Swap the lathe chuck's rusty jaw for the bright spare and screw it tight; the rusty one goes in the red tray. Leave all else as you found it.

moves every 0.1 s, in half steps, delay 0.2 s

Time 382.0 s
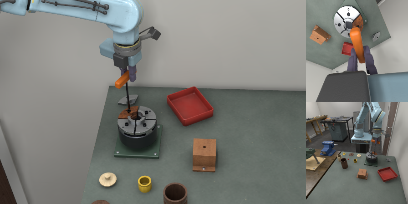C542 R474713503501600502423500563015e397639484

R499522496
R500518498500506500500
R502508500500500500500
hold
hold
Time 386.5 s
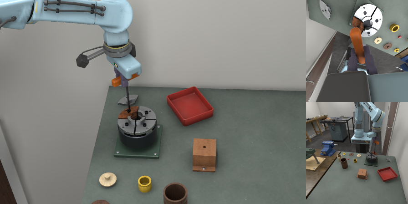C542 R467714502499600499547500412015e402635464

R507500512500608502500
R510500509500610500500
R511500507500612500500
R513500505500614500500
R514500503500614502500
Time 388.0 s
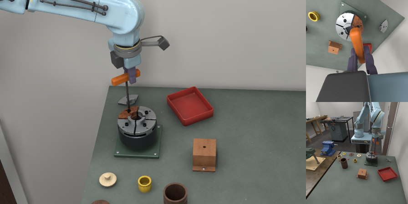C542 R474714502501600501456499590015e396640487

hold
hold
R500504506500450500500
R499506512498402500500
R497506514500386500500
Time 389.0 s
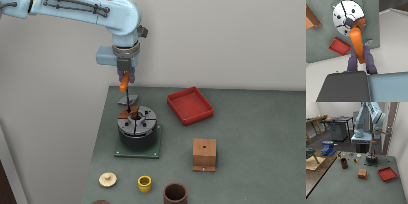C542 R473716505500600502400500508015e399639481

R486506499498382500500
R487506495500384500500
R490506491498386500500
R492506490498386500500
R493506488498388500500
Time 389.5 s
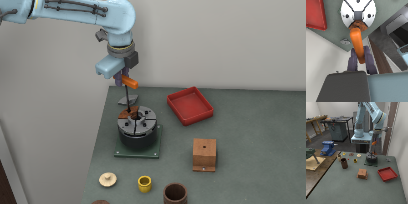C542 R469716505498600501446500416015e400636473

R495506486499390498500
R498506485499390498500
R502506484499386498500
R504506484500390500500
R507506487500392500500
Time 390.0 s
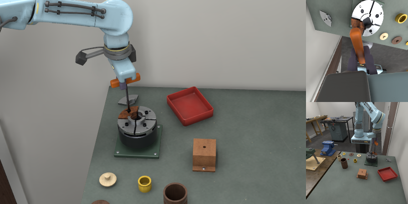C542 R467716502499600499546500411015e402635465

R509506488500392498500
R511506488500392498500
R513506491500394498500
R514506493500394498500
R516506496500394498500
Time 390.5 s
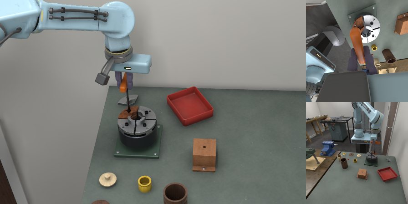C542 R469716499500600498600500491015e405637457

R516506500500396498500
R516506502500400498500
R510498500500438498500
R504488499500486498500
R496486499500538498500
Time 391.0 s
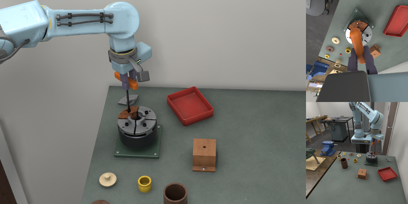C542 R472716499501600499567500574015e409640452

R492490498500580498500
R487496501500600500500e486486513
R487498503500606500500
R489498503500606500500
R488498507500604500500
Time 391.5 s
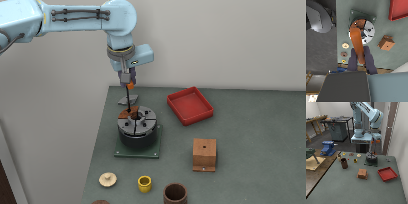C542 R470714499501600499597499526015e407638454

R489500510500604502500
R493500511500604502500
R495500513500606500500
R497500514500606500500
R499500514500608500500
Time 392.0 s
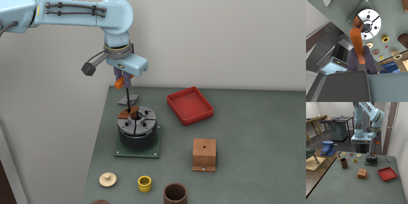C542 R468714501499600499575500434015e403635460

R503500513500608502500
R505498512500610502500
R510500511500610500500
R510500509500608500500
R511500507500612502500
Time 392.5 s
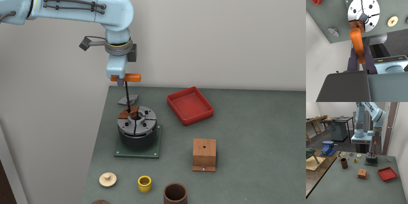C542 R468713504498600500481500402015e400635468

R513498505500614502500
R514500501500614500500
R515500498500614500500
R514500495500612500500
R512500493500616500500e495506519
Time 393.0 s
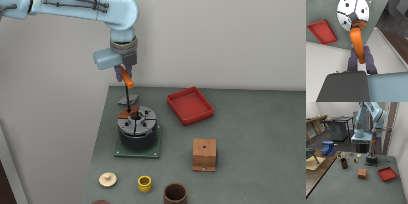C542 R472713505499600501405499469015e399637477

R509498490500614500500
R508498485500616500500
R505500487500614500500
R501500486500610500500
R500508490500580500500
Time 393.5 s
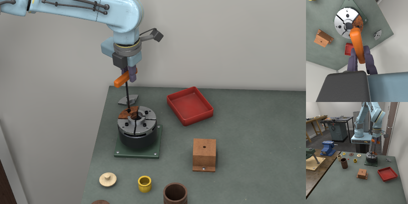C542 R474713503501600502429499571015e398639483

R499520496500536500500
R500520500
R500510498
hold
hold
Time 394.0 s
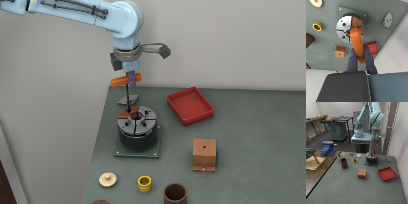C542 R474716501502600501469499595015e397640488

R500506506500450500500
R501506513500402500500
R497506514500386500500
R495506513500384500500
R491506512500384500500
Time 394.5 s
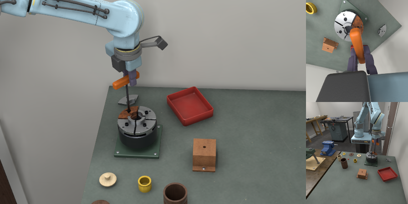C542 R474716503501600502429499571015e398640485

R489506510500384500500
R488504505500384500500
R487504503498384500500
R485504500498380500500
R486504497498382500500
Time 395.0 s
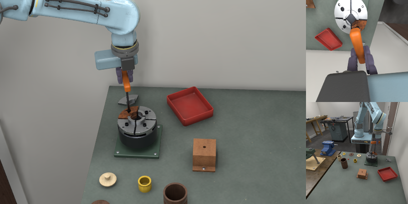C542 R472716505499600502404500471015e400638478

R487504493500382500500
R490504489500384500500
R493504488499384498500
R495504488499392498500
R498504491499428498500
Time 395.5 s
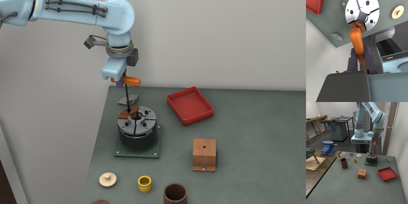C542 R468716504498600501481500402015e401636470

hold
R502504499500494498500
hold
hold
R502504500498498500500
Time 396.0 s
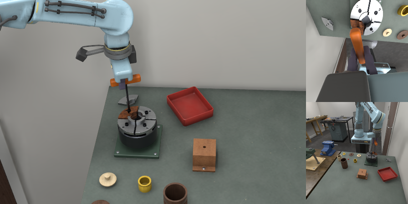C542 R467716503498600500522500403015e402635466

hold
hold
R502496500500506498500
R502484499500508498500
R512468493500496498500
